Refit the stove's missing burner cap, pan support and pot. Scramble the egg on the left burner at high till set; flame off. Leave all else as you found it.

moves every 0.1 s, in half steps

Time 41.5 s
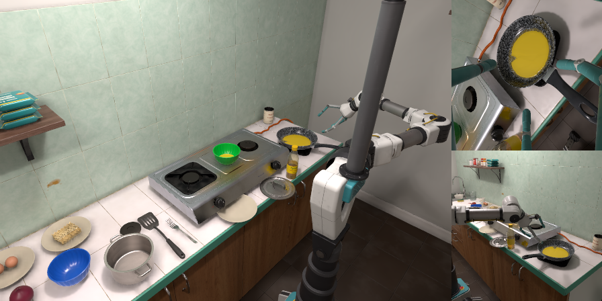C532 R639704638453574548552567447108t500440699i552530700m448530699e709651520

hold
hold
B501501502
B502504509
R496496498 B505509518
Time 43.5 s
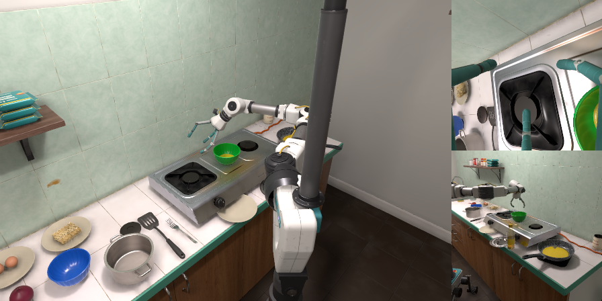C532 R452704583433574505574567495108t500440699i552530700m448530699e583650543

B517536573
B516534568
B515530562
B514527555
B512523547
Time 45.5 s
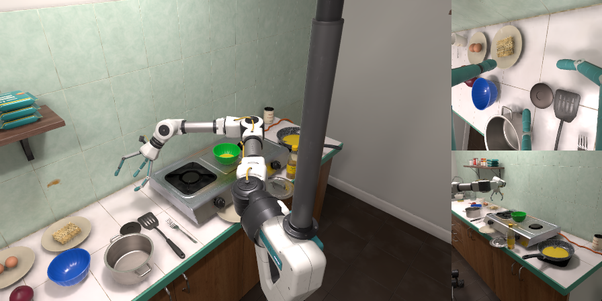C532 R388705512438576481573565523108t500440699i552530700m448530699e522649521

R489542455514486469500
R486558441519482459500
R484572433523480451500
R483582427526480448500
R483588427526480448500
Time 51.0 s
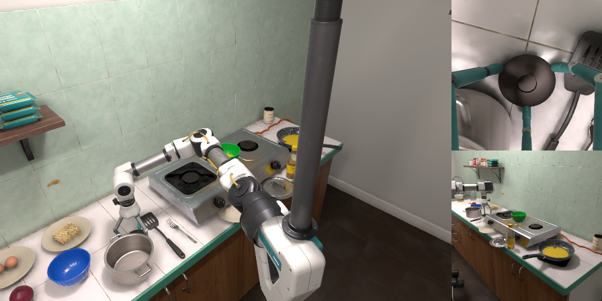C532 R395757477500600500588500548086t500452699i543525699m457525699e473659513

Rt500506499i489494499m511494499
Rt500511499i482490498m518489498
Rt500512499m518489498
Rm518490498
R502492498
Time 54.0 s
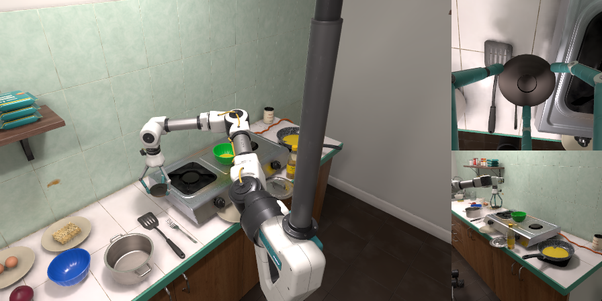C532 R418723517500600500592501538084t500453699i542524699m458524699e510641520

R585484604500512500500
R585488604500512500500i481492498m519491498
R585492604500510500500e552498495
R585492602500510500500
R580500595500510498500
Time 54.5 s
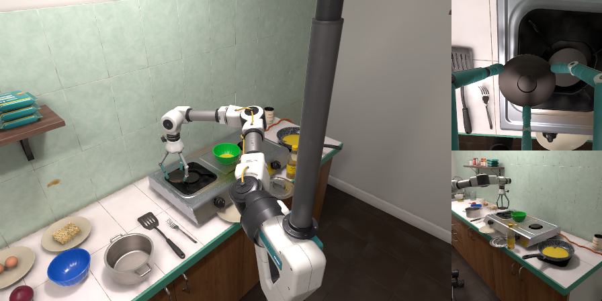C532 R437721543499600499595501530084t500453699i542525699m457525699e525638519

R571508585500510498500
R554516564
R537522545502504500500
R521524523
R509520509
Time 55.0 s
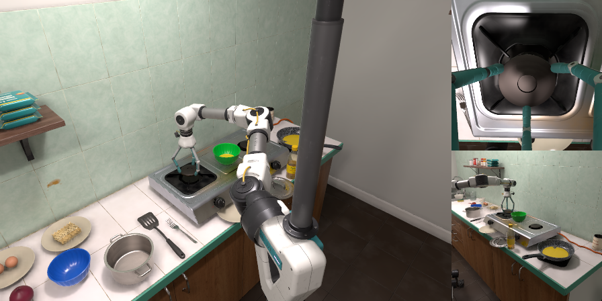C532 R449725557499600499597501525084t500453699i542525699m457525699e530639518

hold
R500504498
hold
hold
Ri482490497m520492497
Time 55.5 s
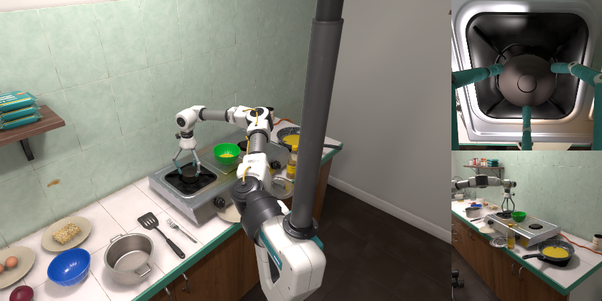C532 R449727557500600499597501525084t500453699i542525699m457525699e530639518

hold
hold
R500496496
R498496496
hold
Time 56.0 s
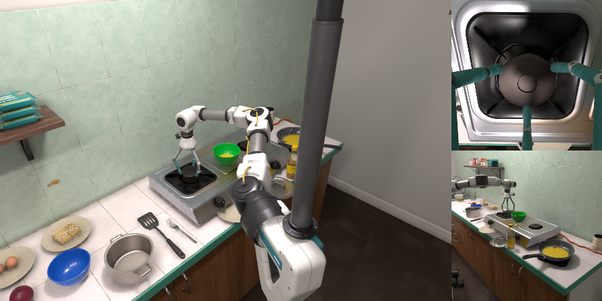C532 R449727557500600499597501525084t500453699i543524699m458525699e530639518

hold
R500496496i481492497
hold
hold
R500500496
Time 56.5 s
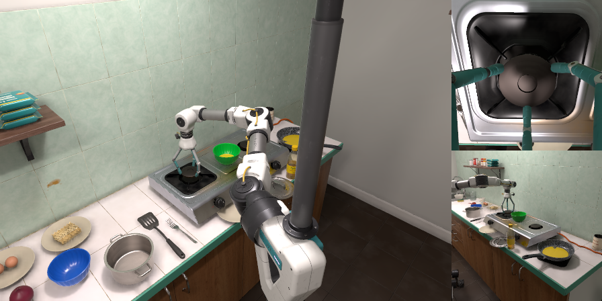C532 R449727557500600499597501525084t500453699i542525699m458525699e530639518

R500504496
R502512496500502500500
R502518494e492520505
R502522494
R502524494
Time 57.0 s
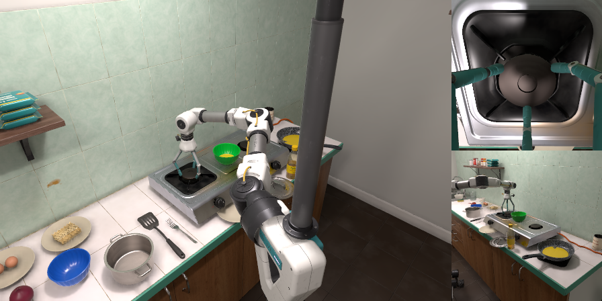C532 R449730557500600499597501524084t500453699i542525699m458525699e530641519

R502522496m519490497
R500516496
R500510496
R500504496
R500502496
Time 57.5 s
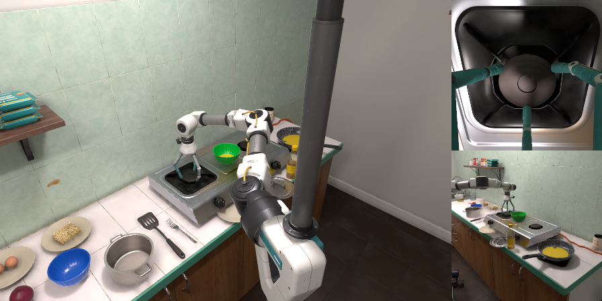C532 R449734556500600499597501524084t500453699i542525699m458525699e530642519

hold
hold
R500496498
hold
hold
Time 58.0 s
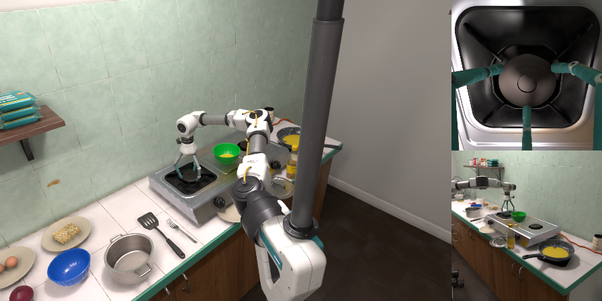C532 R449734556500600500597500524084t500453699i542525699m458525699e530642519

hold
hold
hold
hold
hold
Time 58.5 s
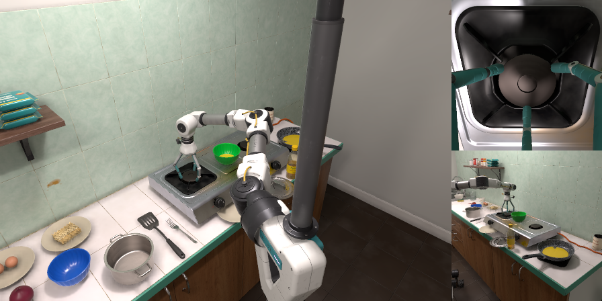C532 R449734557500600499597500524084t500453699i542525699m458525699e530642519

Rt500507500i486494499m513494499
Rt500502500i496498500m504498500
Rt500499500i501500500m499500500
Rt500499500i501501500m499501500
Rt500498500i501501500m499501500
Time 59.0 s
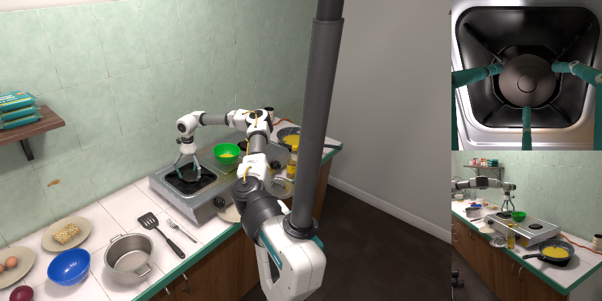C532 R449734557500600499597501524088t500451699i544526699m456526699e530642519

Rt500498500i502501500m498501500
Rt500494500i505503500m496503500
Ri504502500m496502500
Ri502501500m498501500
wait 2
R500496496
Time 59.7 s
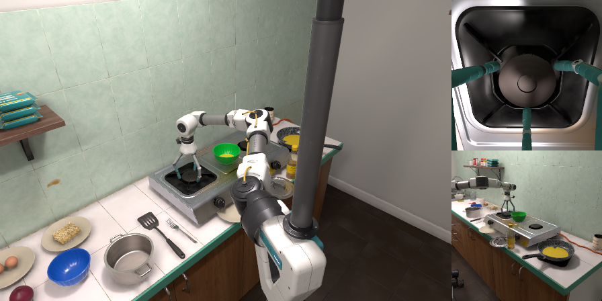C532 R449734557500600499597501524098t500445699i548528699m452528699e530642519

R500490496
R500478496
R500464498
R500444498
R500426498t500504500i497498500m503498500
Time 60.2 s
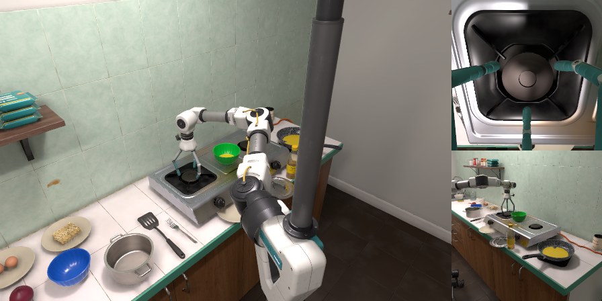C532 R449727557499600499597501524098t500445699i548528699m452528699e530640519

R500406496t500509500i492495500m508495500
R500394496t500512498i489494500m511494500e494478496
R500394496t500512490i489494493m511494492
R500404498t500505501i495497500m505497500
R500426498t500508498i490494499m509494499
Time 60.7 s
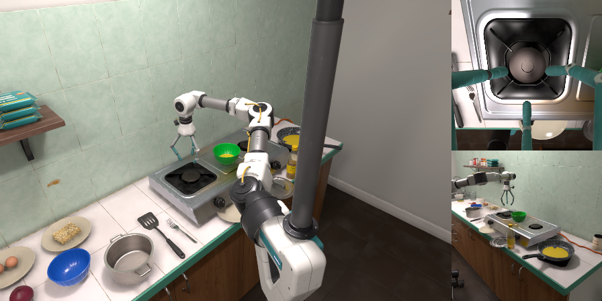C532 R449706557499600500597501524068t500460696i535520697m465520697e531633517

R500446496t500502498i498499499m502499499
R500470496t500506495i493496496m507496496
Rt500507497i490494496m510494496
Rt500497497i504502494m496502495
Rt500497500i504502500m496502500
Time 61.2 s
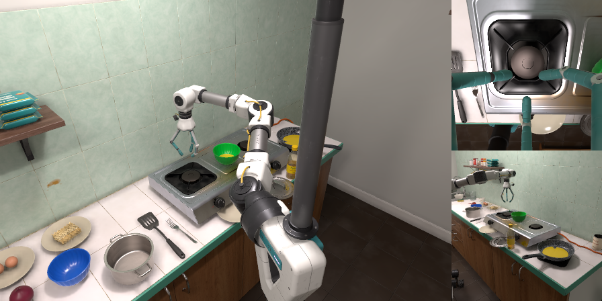C532 R449701556499600499597501524053t500465690i528516691m472516691e531631516

R500498498t500502498i499499499m502499499
Rt500497499i504502498m496502498
Ri505503497m495503497
hold
R500498498
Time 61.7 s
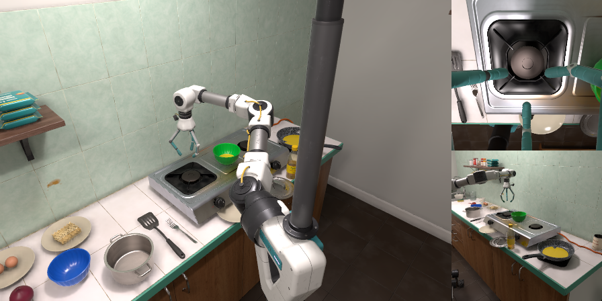C532 R449701557500600499597501524064t500461689i533519689m467519689e531631516

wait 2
B500500499
B498497495
B496492486
B493487476
B490482467
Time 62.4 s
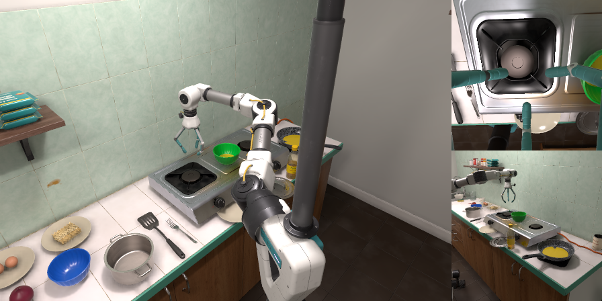C532 R457701563500600500598500520064t500461689i533519689m467519689e536631520

B487477458
B484473450
B481470443
B479467436
B478464430
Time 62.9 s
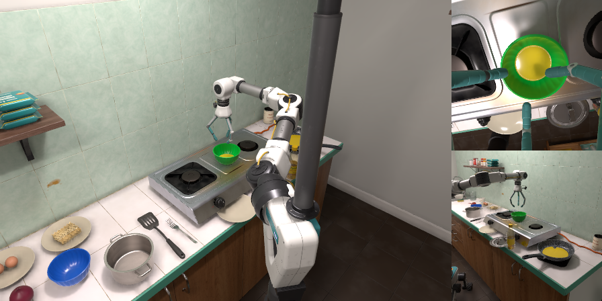C532 R492702590500600499600500503064t500461689i533519689m467519689e567631535

B476461426
B474460423
B473459420
B473458418
B473457419
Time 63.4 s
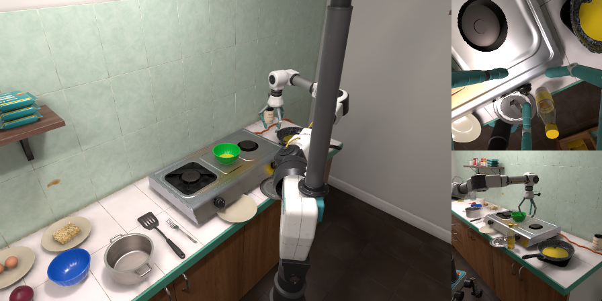C532 R569701620499600500596501472064t500461689i533519689m467519689e619631544

B474458420
B474460422
B475462426
B477464430
B480467435
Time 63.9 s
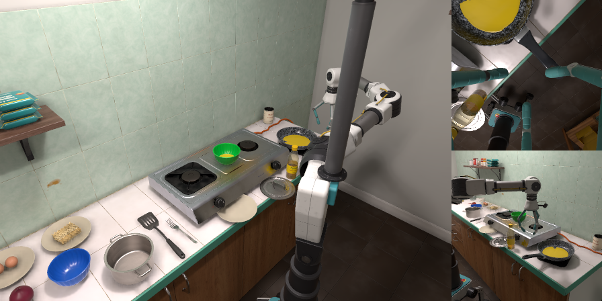C532 R643701626499600500584501446065t500461689i533519689m467519689e669631538

R496496496500500500500 B482470442
B484473450
B487477458
B490482467
B492487476
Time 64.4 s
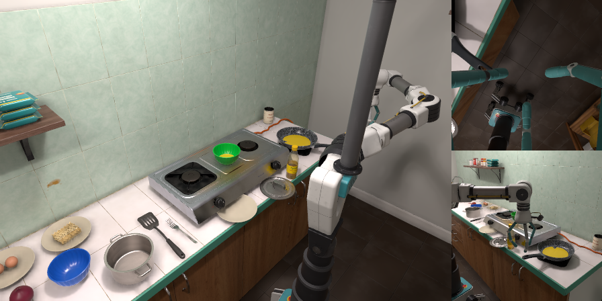C532 R689702618498600500573501431065t500461689i533519689m467519689e699631527

B495492485
hold
hold
R492498499500500500500 B500500500
R488500501504500502500
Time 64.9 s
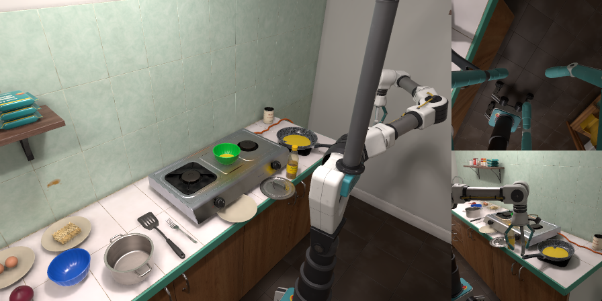C532 R695701616499600500571501430065t500461689i533519689m467519689e703631525

R480506505507500509500
R459512513515502515500
R437518518523502522500
R418526521528502526500
R404534522534502530500
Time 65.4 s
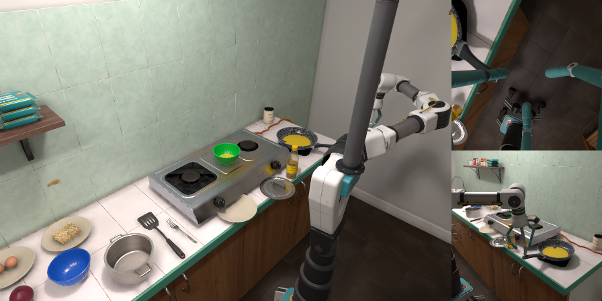C532 R685704620488598512569517430065t500461689i533519689m467519689e706636521

R398540525536502534500
R396544527536502536500e520590469
R398548527536502536500e516596473
R398552525536502534500e512602475
R398554525536502532500e508606474
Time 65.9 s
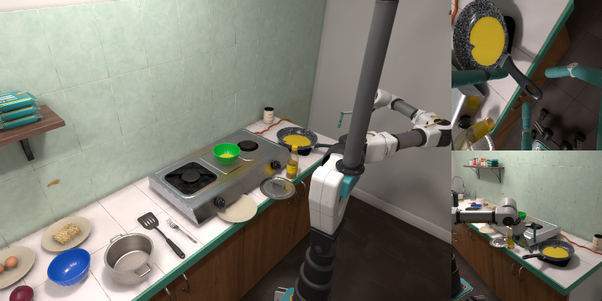C532 R664713627466588535561548437065t500461689i533519689m467519689e710654513

R404556524534502532500e501604482
R418556521528502528500e495598490
R437554516523502522500
R457546509515500513500
R474536504510500507500
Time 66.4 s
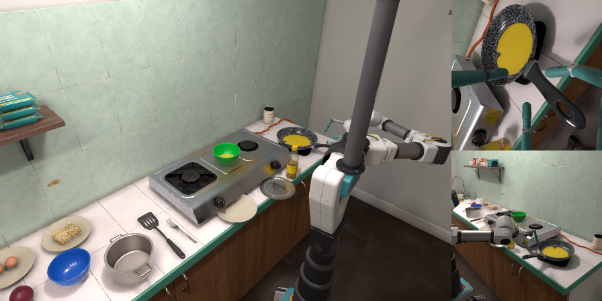C532 R644725633450569553547573450065t500461689i533519689m467519689e710672509

R488520501
hold
hold
hold
hold
R494502502
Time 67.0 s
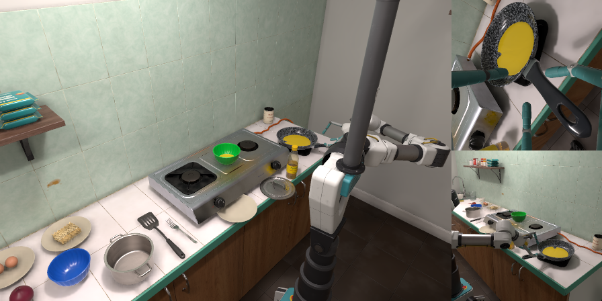C532 R643728634449567554546574451065t500461689i533519689m467519689e710674509

R492510505
R483522513500498500500
R479534521
R470544528
R468552532500498500500
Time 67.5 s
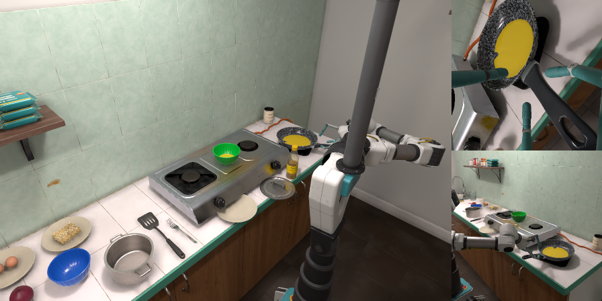C532 R639735638449567554546574452065t500461689i533519689m467519689e708676514

R466554534500498500500
R466554534500498500500e477540551
R468550530502498502500e477542541
R472544524504498504500e478546531
R481532517506500504500e483540517
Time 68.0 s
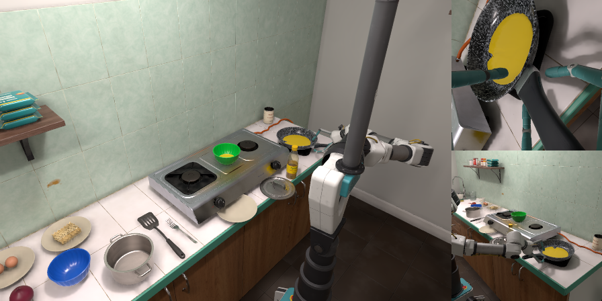C532 R632746645446565553546576453065t500461689i533519689m467519689e704683523

R485524511506500504500
R489514507506500504500
R492508503
hold
hold
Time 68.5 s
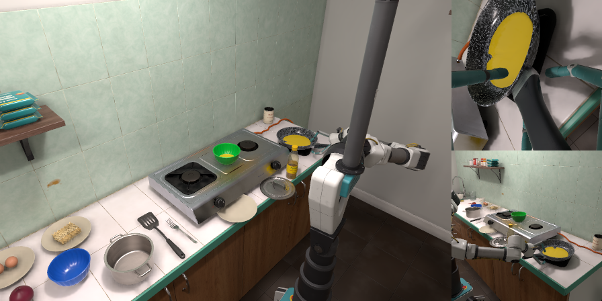C532 R631749646445562555544578456065t500461689i533519689m467519689e703688523

hold
R500500496502502500500t500503493i498499493m502499493
R500500496502504500500t500506498i492496498m507496498
R498500496t500501495i499499495m501499495
Rt500503487i498498487m503498487
hold
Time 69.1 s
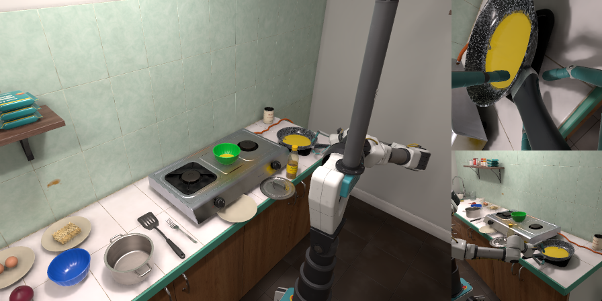C532 R631749646446562557543578455055t500465683i529517683m471517683e703688522

Rt500504488i498499488m502499488
Rt500510495i488494495m511494495
R498498498t500502497i499500497m501500497
R498500498t500504497i496498497m504498497
R498502498t500504499i497498499m503498499
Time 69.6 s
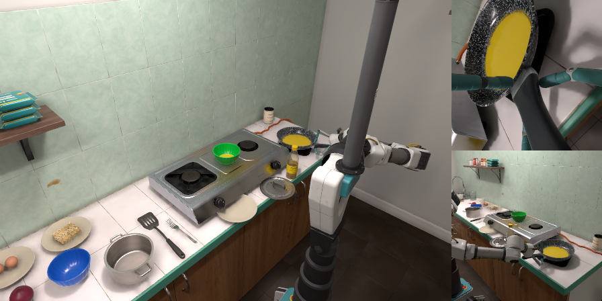C532 R631749646446562556543578455040t500473667i523513667m478513667e703688522

R498502498t500510500i490494500m510494500
Rt500510501i490494501m509494501
Ri500499500m505497501
Rt500507495i492494493m508495494
Rt500516488i482487485m518488485
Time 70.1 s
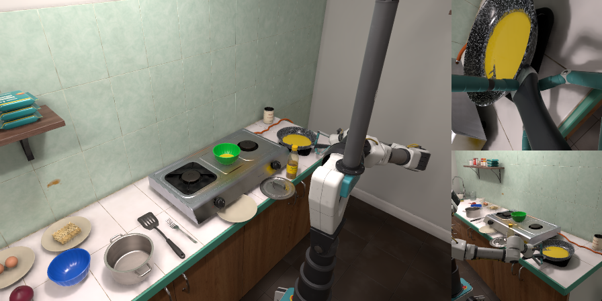C532 R631750646445562556543578455024t500482668i516511669m486510669e703688522

Rt500522483i474483479m525484479
R498494498i481483485m519484484
R500490496t500524485i486481488m515481487
R500482496t500524486
R500474498i487480488m514480486
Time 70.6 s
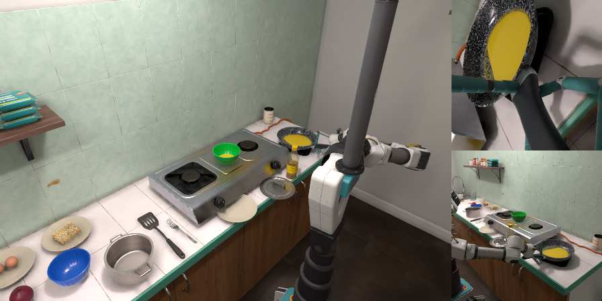C532 R631750646446563556543578455014t500483664i505510664m495510664e703688523

R498466498t500524485
R496460498
R498462498
R500464496504500504500i488479487m513478485
R500474496
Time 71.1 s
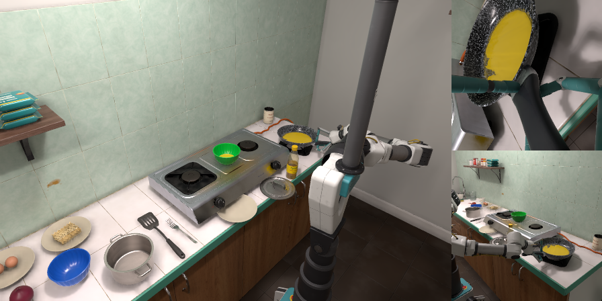C532 R631744646446563556544577454014t500484664i505511664m495510664e704683523

R498482496506500504500t500523486i489478488m513478486
hold
hold
Rt500523485i490478488m512478485
hold
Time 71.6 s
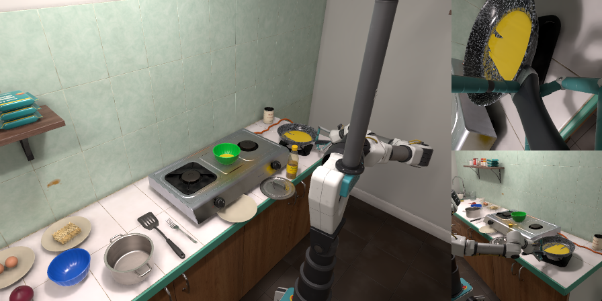C532 R631743646446562556543578455014t500484665i505511664m495510665e704684522

Ri491478489m511477486
R500490496
hold
Ri492477489m510477486
hold
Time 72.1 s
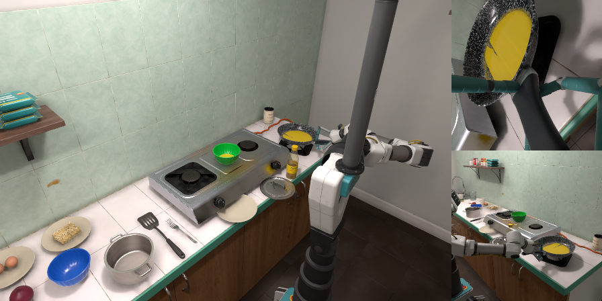C532 R631743646446562556543578455013t500484665i505510664m495510665e704683522

hold
Ri493477490m509476486
hold
hold
hold
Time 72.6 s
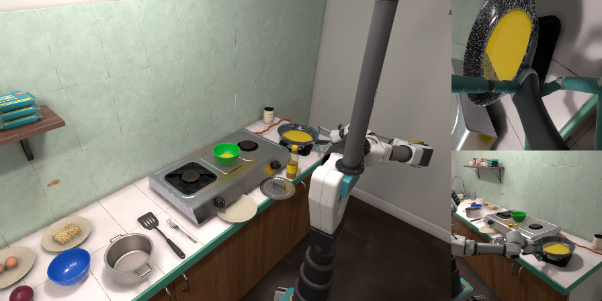C532 R631743646446562556543578455013t500483665i505510664m495510665e704683522

hold
hold
hold
hold
hold
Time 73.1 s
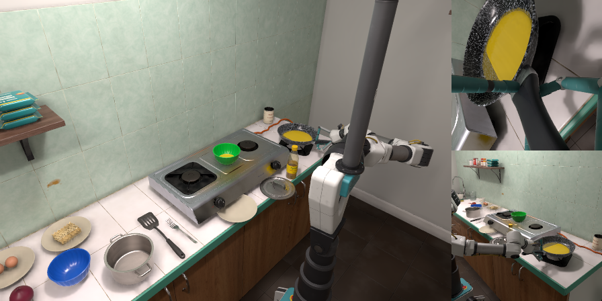C532 R631743646446562556543578455013t500483665i505510664m495510665e704683522

R495482492
R487470487
R475448480504498502500e502490500
R466432476504496502500e504482500
R454414469504494504500e506472500
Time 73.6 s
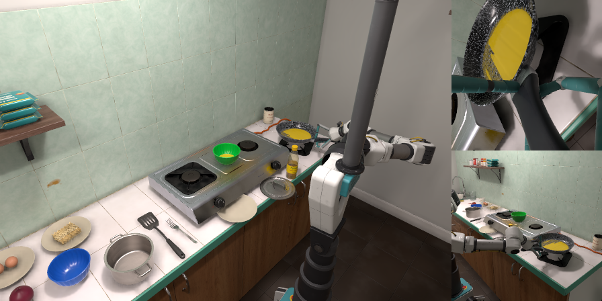C532 R628736644445562556544578456013t500483665i505510664m495510665e706679522

R443406460504492504500e506470500
R431408453504492502500e504470504
R423416449504492502500e502474506
R415426444504490502500e497476514
R410436440502490504500e495480518
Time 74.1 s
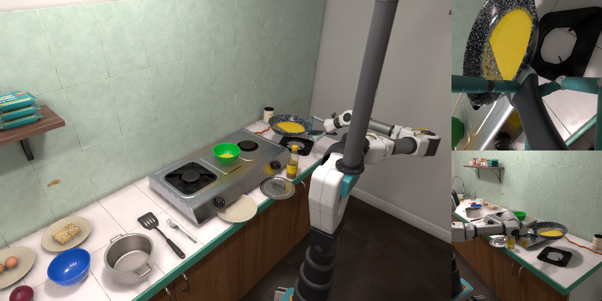C532 R613719634442562553546579459013t500483665i505510664m495510665e707669523

R406442438502488504500e495482520
R404446436502488504500e492484524
R402450435504488502500e490486531
R402456435504488502500e488490537
R400466433504488504500e483494543
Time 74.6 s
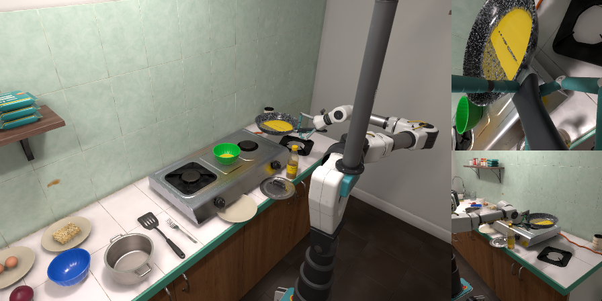C532 R592709621438562548549578462013t500483665i505510664m495510665e706663529

R400474433502488504500e477492545
R398480431502488504500e472494552
R396488431502488504500e468494558
R396490431504488504500e462496564
R396494429502486504500e457496571
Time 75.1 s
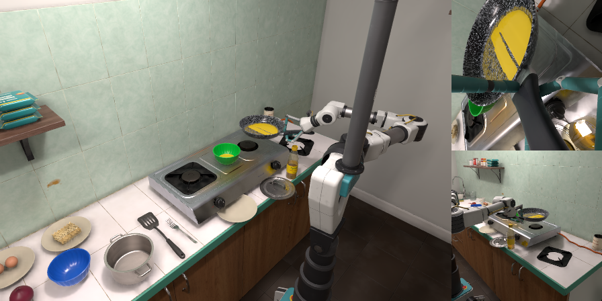C532 R572706608434562543552579466013t500483665i505510664m495510665e699661542

R396494429502486504500e451496575
R396494429502488504500e445494579
R396496431504488504500e439492580
R398496431504488502500e430490582
R398496431502488502500t500524484i494477490e420488581
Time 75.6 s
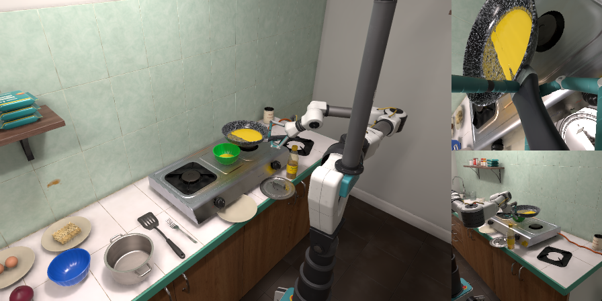C532 R547706592430562537555579471013t500483665i505510664m495510665e685659560

R398494429502488504500
R398494429502488504500
R398494431504488504500
R398494431504488504500e389482567
R398496431502488504500
